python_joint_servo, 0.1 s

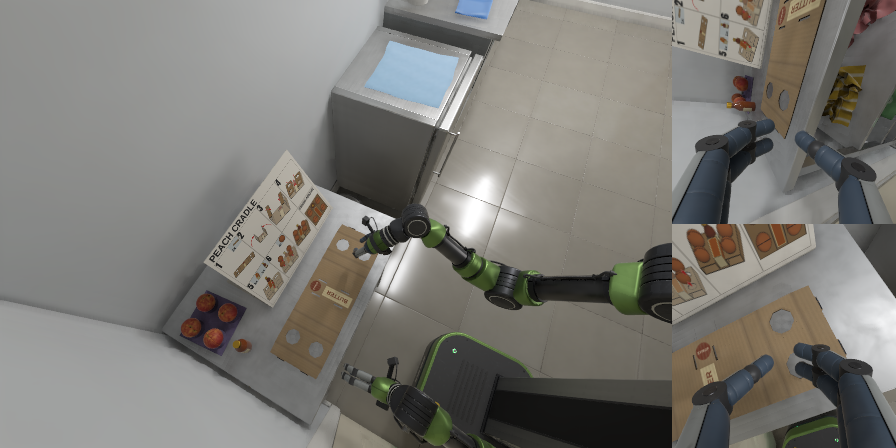R joints 1 21 100 39 -80 107, 691 -162 84, 47 0 -88, -30 -94 -16, 22, tips 0 -20 146, 12 19 147, -12 19 147. L joints -6 -5 128 1 -101 14, 552 187 67, 87 4 -49, -48 -15 -87, 22, tips 0 21 146, 12 -19 146, -12 -19 146. Torso joints 578. Base. Camera 551 192 1036, 24 -37 -90, -88 -47 -4
right.servo_j([0.017, 0.368, 1.751, 0.675, -1.402, 1.863])
right.gripper.move(0.022)
right.move_thumb(0.000, -0.020, 0.146)
right.move_index(0.012, 0.019, 0.147)
right.move_middle(-0.012, 0.019, 0.147)
left.servo_j([-0.106, -0.091, 2.238, 0.025, -1.770, 0.249])
left.gripper.move(0.022)
left.move_thumb(0.000, 0.021, 0.146)
left.move_index(0.012, -0.019, 0.146)
left.move_middle(-0.012, -0.019, 0.146)
torso.move(0.578)
base.move(0.000, 0.000, 0.000)

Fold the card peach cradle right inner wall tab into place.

right.move_index(0.012, 0.019, 0.146)
right.move_middle(-0.012, 0.019, 0.146)
left.servo_j([-0.088, -0.002, 2.167, 0.190, -1.735, 0.593])
left.move_thumb(0.000, 0.021, 0.145)
